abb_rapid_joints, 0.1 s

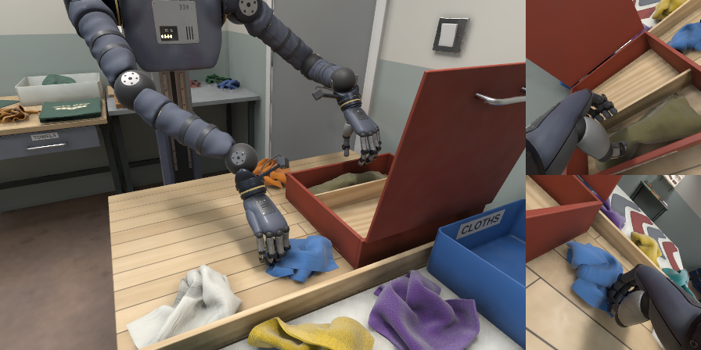R joints 54 -9 -79 31 23 -40 55, 662 63 813, 4 1 -100, 99 15 4, 0, tips 17 46 118, 21 59 123, 4 59 123, -12 61 122, -27 63 109. L joints 4 53 -11 106 37 -61 27, 505 394 928, 0 0 -100, -100 -8 0, 50, tips 15 -14 124, 21 -79 125, 4 -79 125, -13 -79 122, -27 -82 110. Torso joints 809. Base. Camera 1165 -195 1304, -81 37 -46, 41 91 1
T_ROB_R: MoveAbsJ [54.5,-9.2,-78.5,31.4,22.9,-40.2,55.5], vmax, fine, tool0;
T_ROB_R: g_MoveTo 0.0;
T_ROB_R: Set_thumb [17.0,45.9,118.4];
T_ROB_R: Set_index [21.1,58.5,122.8];
T_ROB_R: Set_middle [4.2,58.7,122.6];
T_ROB_R: Set_ring [-12.4,60.6,121.5];
T_ROB_R: Set_little [-27.4,62.6,109.0];
T_ROB_L: MoveAbsJ [3.6,53.2,-10.8,105.7,37.3,-60.8,26.9], vmax, fine, tool0;
T_ROB_L: g_MoveTo 49.9;
T_ROB_L: Set_thumb [14.8,-14.4,124.4];
T_ROB_L: Set_index [21.2,-79.3,125.2];
T_ROB_L: Set_middle [4.2,-79.3,124.9];
T_ROB_L: Set_ring [-13.0,-79.5,121.7];
T_ROB_L: Set_little [-27.0,-81.8,109.5];
Set_torso [809.2];
Set_base [0.0,0.0,0.0];

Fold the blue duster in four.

T_ROB_R: MoveAbsJ [54.7,-11.1,-78.1,27.1,24.1,-38.3,53.6], vmax, fine, tool0;
T_ROB_R: Set_thumb [18.8,61.9,109.9];
T_ROB_R: Set_index [19.9,45.3,118.9];
T_ROB_R: Set_middle [4.3,53.4,121.2];
T_ROB_R: Set_ring [-12.4,57.6,121.5];
T_ROB_R: Set_little [-27.4,59.6,109.0];
T_ROB_L: MoveAbsJ [4.0,53.1,-11.1,105.3,37.4,-60.9,26.7], vmax, fine, tool0;
T_ROB_L: g_MoveTo 50.0;
T_ROB_L: Set_thumb [14.9,-14.1,124.4];
T_ROB_L: Set_index [21.2,-79.4,125.2];
T_ROB_L: Set_middle [4.2,-79.4,124.9];
T_ROB_L: Set_ring [-12.9,-79.6,121.7];
T_ROB_L: Set_little [-27.0,-81.9,109.5];
